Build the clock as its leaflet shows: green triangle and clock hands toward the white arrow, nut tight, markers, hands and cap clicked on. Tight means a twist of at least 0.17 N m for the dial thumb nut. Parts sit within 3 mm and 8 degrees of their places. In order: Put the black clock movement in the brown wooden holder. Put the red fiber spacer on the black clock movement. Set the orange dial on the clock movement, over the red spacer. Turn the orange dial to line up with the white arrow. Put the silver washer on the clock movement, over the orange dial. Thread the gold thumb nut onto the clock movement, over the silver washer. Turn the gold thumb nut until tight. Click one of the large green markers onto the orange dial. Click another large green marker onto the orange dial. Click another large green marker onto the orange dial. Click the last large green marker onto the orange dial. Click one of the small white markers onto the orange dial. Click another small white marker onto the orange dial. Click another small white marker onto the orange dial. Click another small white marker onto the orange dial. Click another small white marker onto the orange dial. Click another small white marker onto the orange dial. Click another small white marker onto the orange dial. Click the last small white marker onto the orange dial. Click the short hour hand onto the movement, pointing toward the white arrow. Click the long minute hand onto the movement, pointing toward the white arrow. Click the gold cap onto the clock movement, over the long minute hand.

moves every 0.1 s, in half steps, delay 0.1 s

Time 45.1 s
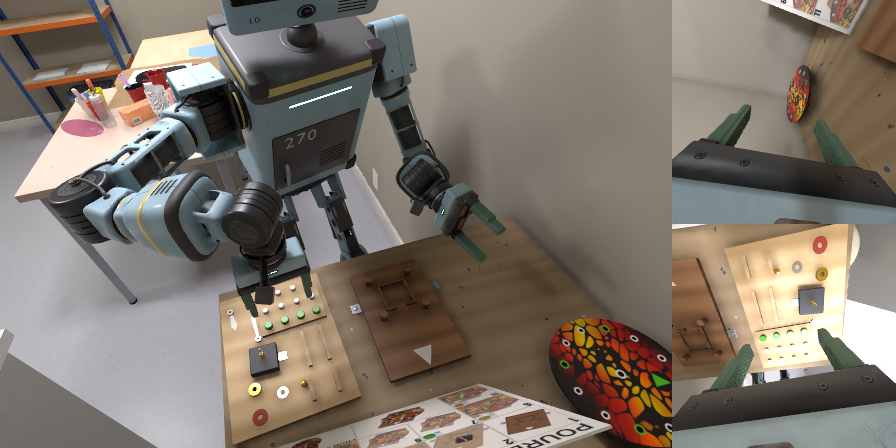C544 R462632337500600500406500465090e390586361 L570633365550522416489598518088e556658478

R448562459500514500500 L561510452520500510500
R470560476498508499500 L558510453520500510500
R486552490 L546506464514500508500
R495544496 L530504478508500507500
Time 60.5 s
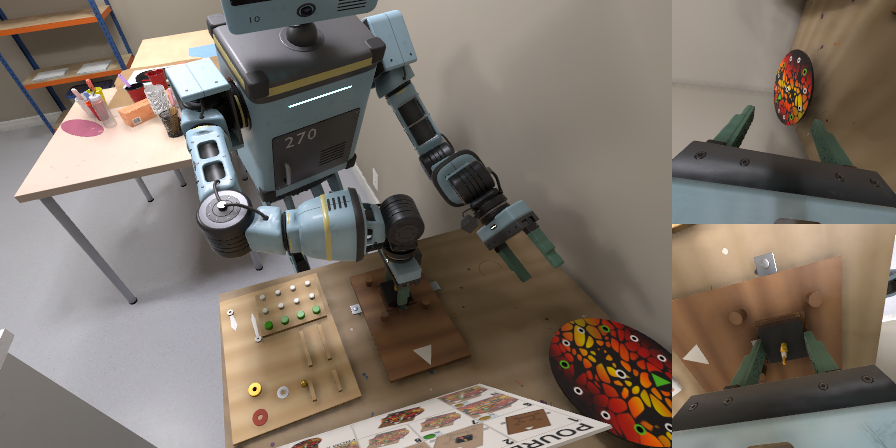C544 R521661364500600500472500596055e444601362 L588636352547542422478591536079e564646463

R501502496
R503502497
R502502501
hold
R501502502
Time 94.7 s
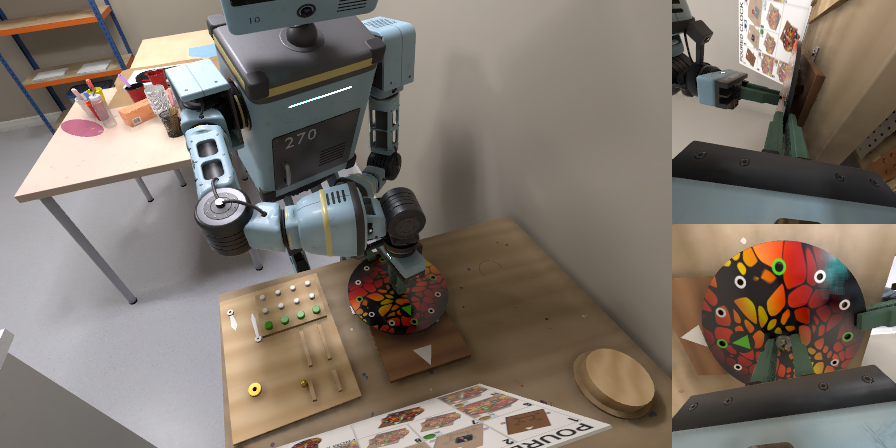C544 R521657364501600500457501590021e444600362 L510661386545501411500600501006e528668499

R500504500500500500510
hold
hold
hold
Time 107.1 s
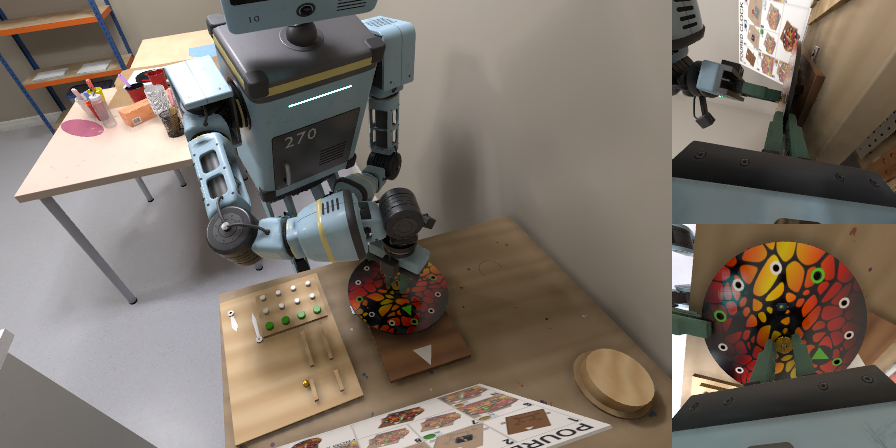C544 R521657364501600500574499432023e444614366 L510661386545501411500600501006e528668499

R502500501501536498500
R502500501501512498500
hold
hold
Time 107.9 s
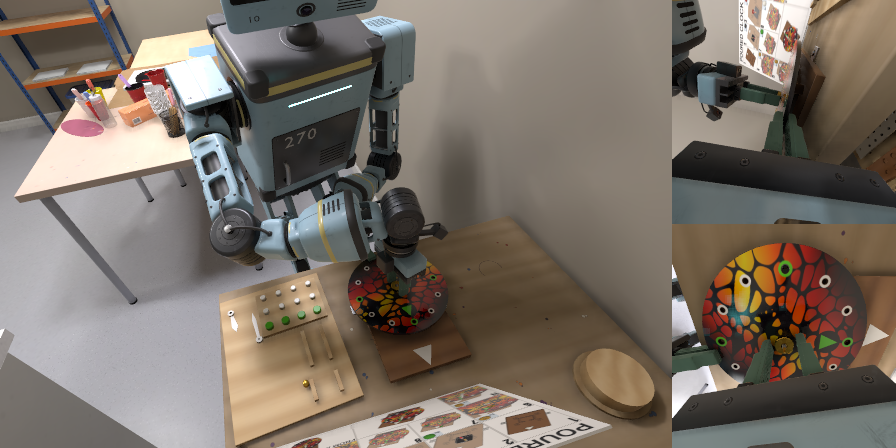C544 R521657364501600499549499413033e445615367 L510661386545501411500600501006e528668499

R498500499500476500500
R498498499500432500500
R498498499500402500500
R501500498500394500500
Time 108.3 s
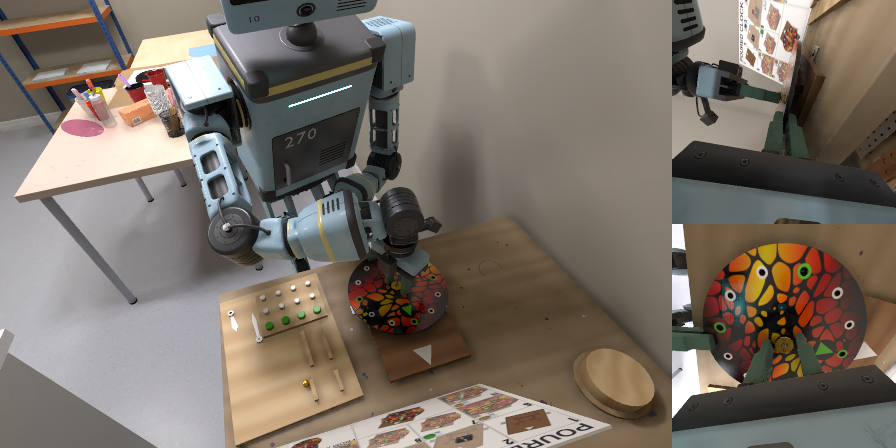C544 R521657364501600500575499434033e445614366 L510661386545501411500600501006e528668499

R501500498498392499500
R498500499498392499500
R500500500500392500500
R500500500499392502500
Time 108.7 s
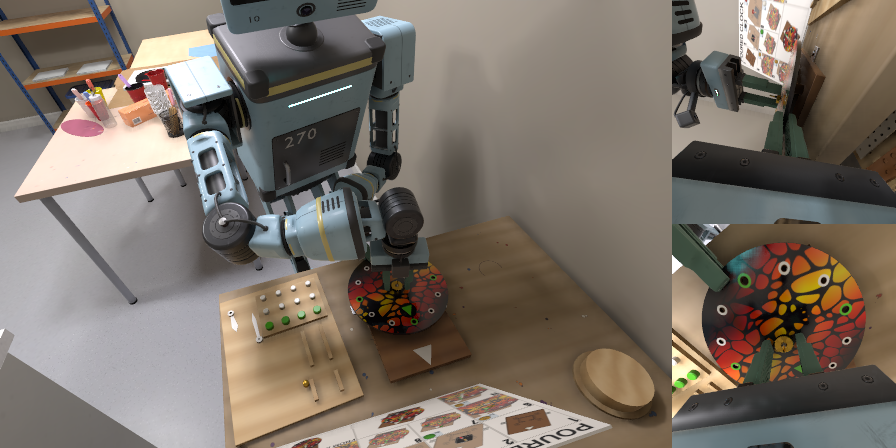C544 R521657364501600500600499508033e444610365 L510661386545501411500600501006e528668499

R501500498498392501500
R501500498498392499500
R500500500500390500500
R500500500500392500500
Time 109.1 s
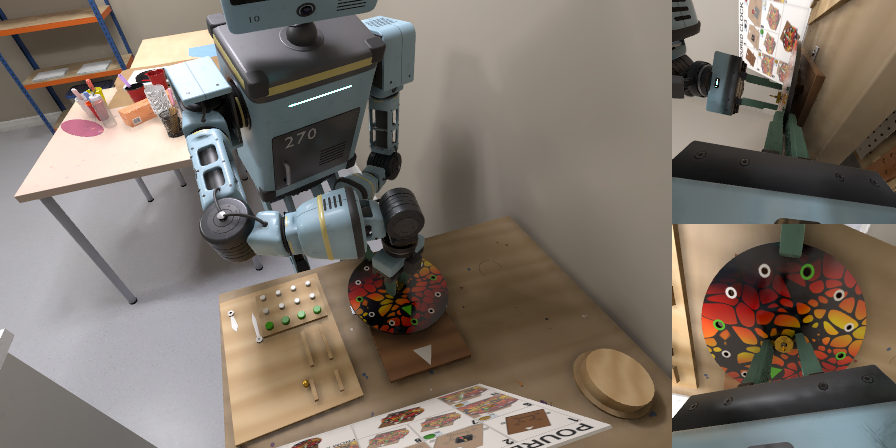C544 R521657364501600499563500578033e444607364 L510661386545501411500600501006e528668499

R500500500499392502500
R501500498500392500500
R502500499500392500500
R500500500500392500500
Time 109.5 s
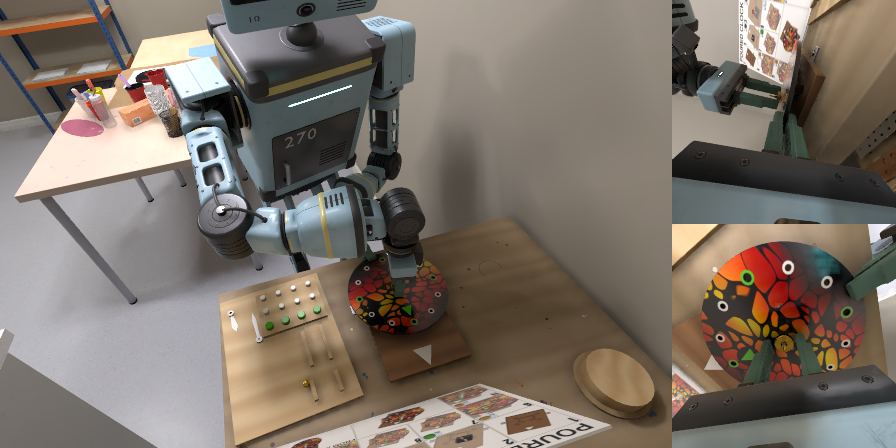C544 R521657364501600500487500599033e444604363 L510661386545501411500600501006e528668499

R500500500498392499500
R500500500498392499500
R500500500499392502500
R500500500499392502500
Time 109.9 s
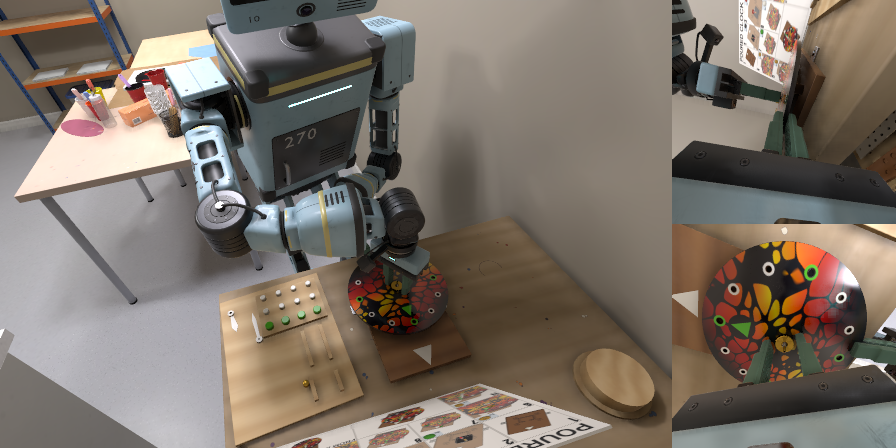C544 R521657364501600499419501558033e444601362 L510661386545501411500600501006e528668499

R500500500500392500500
R500500500500392500500
R500500500499392502500
R500500500499392502500
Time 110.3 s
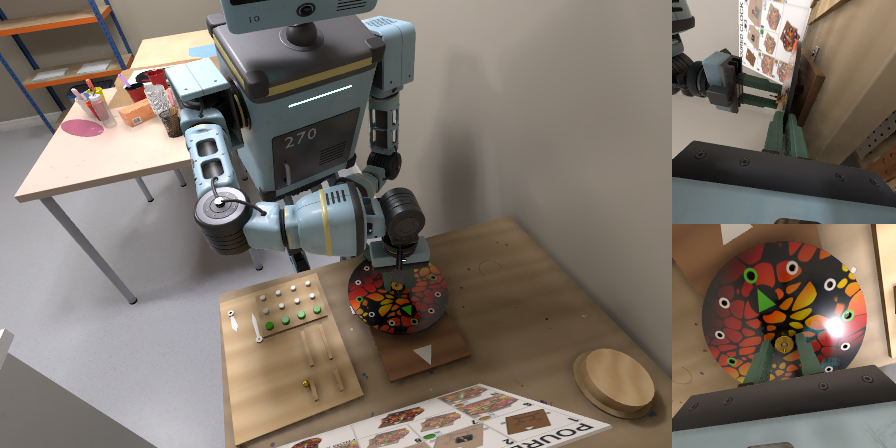C544 R521657364501600500402501482033e444599362 L510661386545501411500600501006e528668499

R500500500500392500500
R500500500500392500500
R500500500500402500500
R500500500500420500500
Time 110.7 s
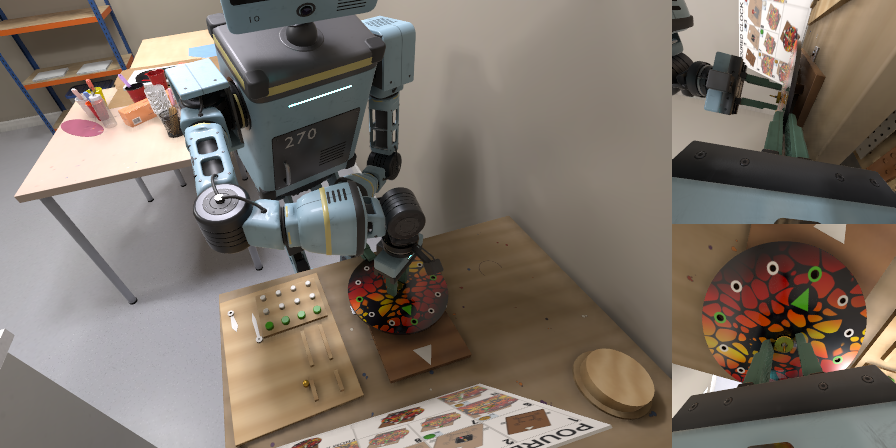C544 R521657364501600500445500417033e444597362 L510661386545501411500600501006e528668499

R498500499498448499486
R500500500498478499500
hold
hold
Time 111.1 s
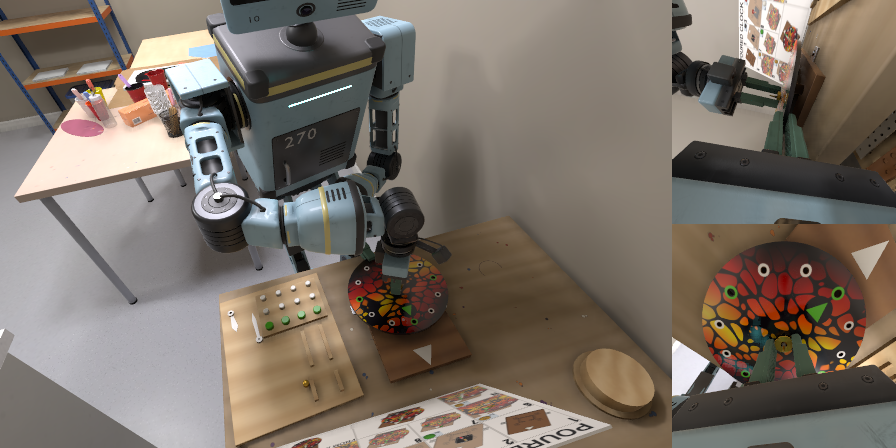C544 R521657364501600499474499404023e444597361 L510661386545501411500600501006e528668499

R500502500502524501500
R500502500502568501500
R502502501500598500500
R502502499500606500500
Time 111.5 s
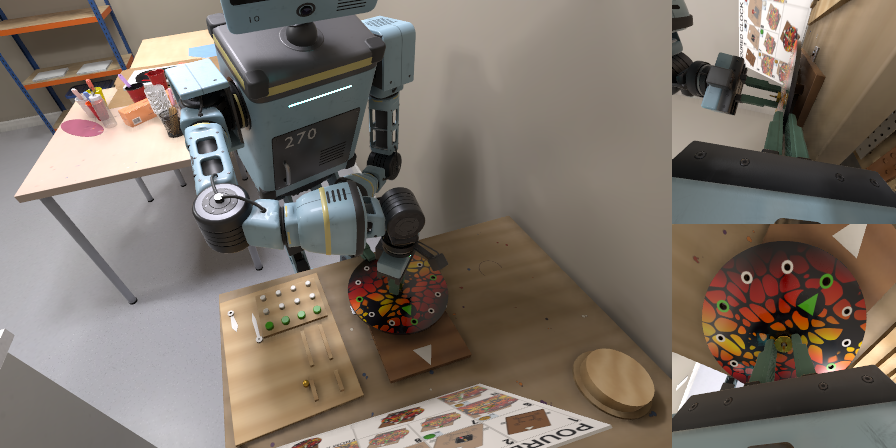C544 R521657364501600499444500417023e444597362 L510661386545501411500600501006e528668499

R502502499501608498500
R502502499501608498500
R502502501501608498500
R502502501501610498500
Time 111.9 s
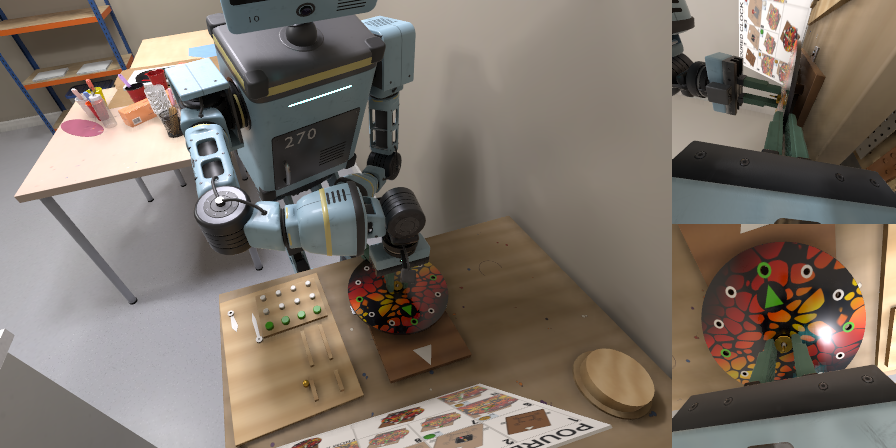C544 R521657364500600499401500483023e444599362 L510661386545501411500600501006e528668499

R502502499502608499500
R502502499502608499500
R501502498501608498500
R500502500501608498500
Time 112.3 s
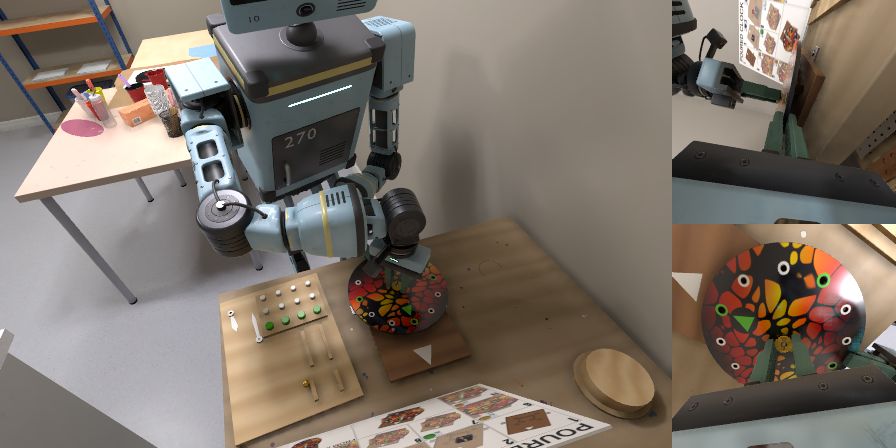C544 R521657364500600500420500560023e444601362 L510661386545501411500600501006e528668499

R500502500501608498500
R500500500500610500500
R500500500500610500500
R502500501500608500500
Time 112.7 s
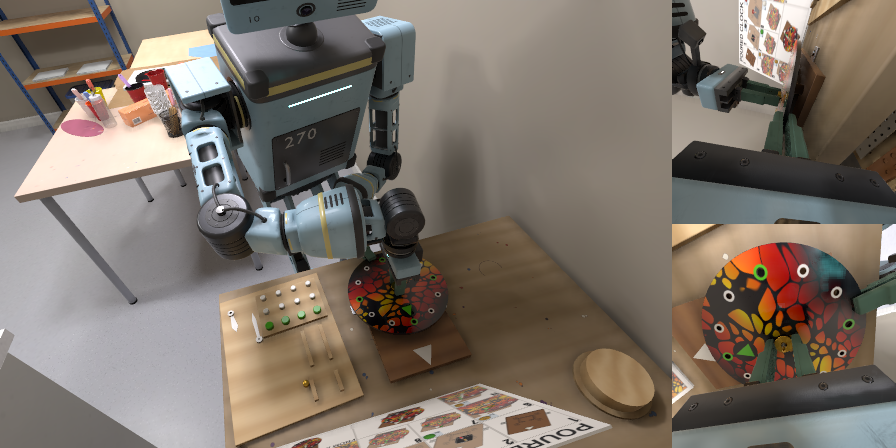C544 R521657364501600500489500599023e444603363 L510661386545501411500600501006e528668499

R502500501501608498500
R502500501501608498500
R500500500502608499500
R500502500502608499500
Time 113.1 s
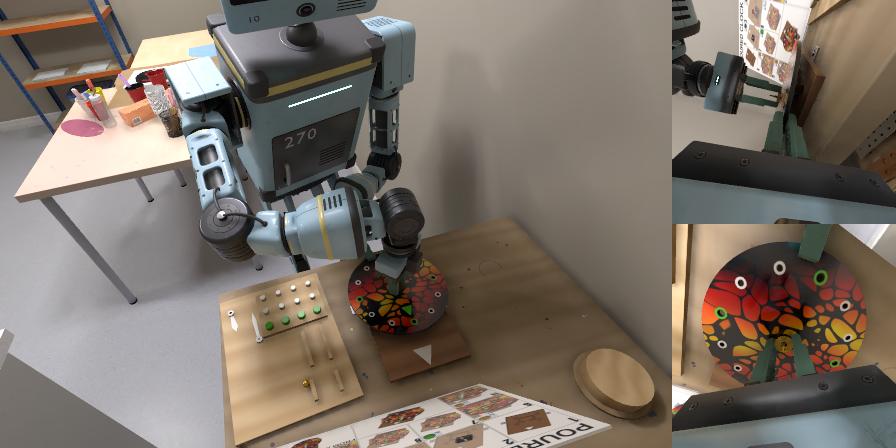C544 R521657364501600500564500577023e444606363 L510661386545501411500600501006e528668499

R500502500500608500500
R502502501500608500500
R502502501501608498500
R501500502501608498500
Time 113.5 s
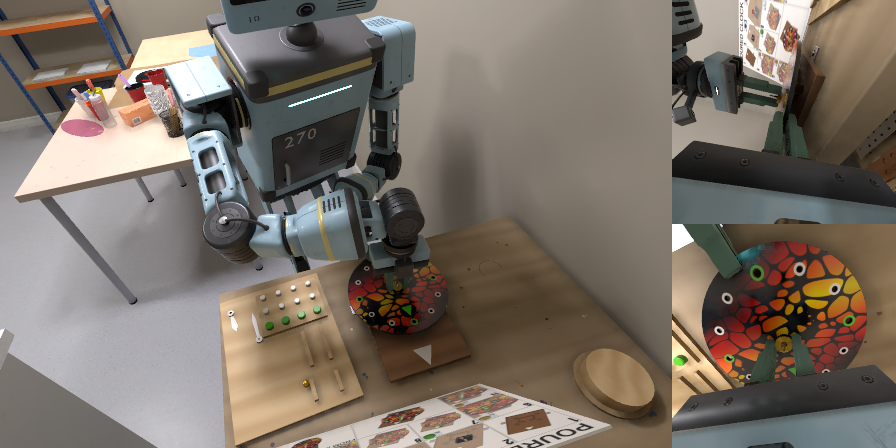C544 R521657364501600499600499506023e444610365 L510661386545501411500600501006e528668499

R501500502502608499500
R502500501502610499500
R502502501502598499500
R502500501500578500500
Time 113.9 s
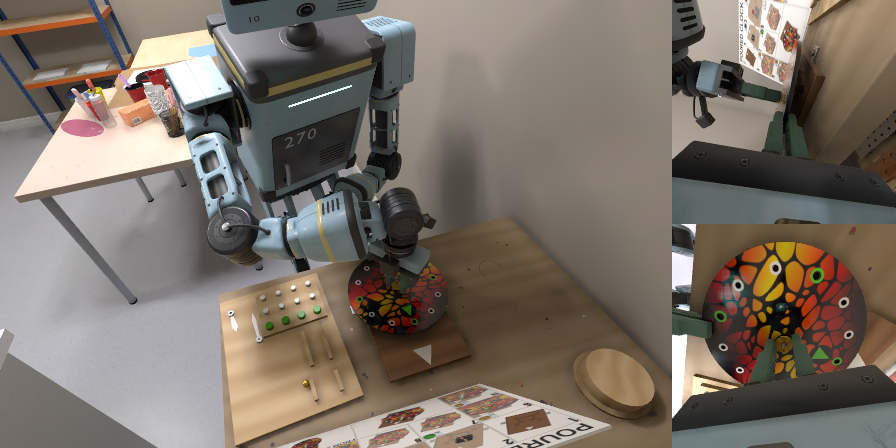C544 R521657364501600499574499432023e445614366 L510661386545501411500600501006e528668499

R502500501500550500500e500502500
R502500501501522498500
R502500501501506498500
hold
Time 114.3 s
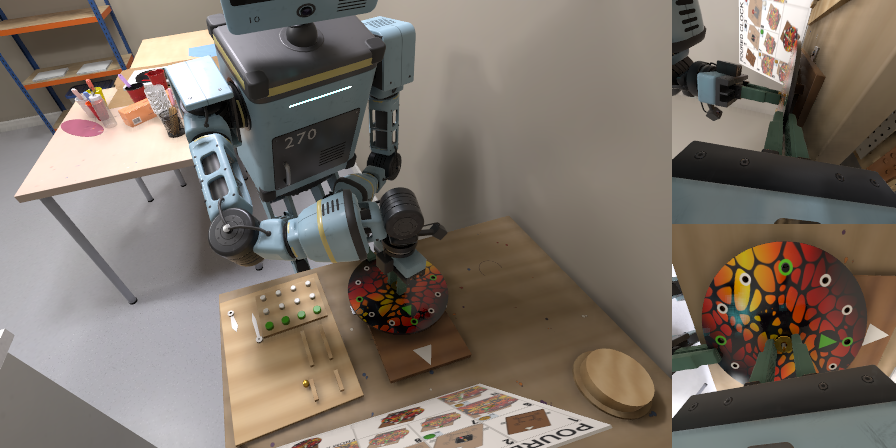C544 R521657364501600499549499413023e445615367 L510661386545501411500600501006e528668499

hold
R502500501500498500510
hold
hold
hold
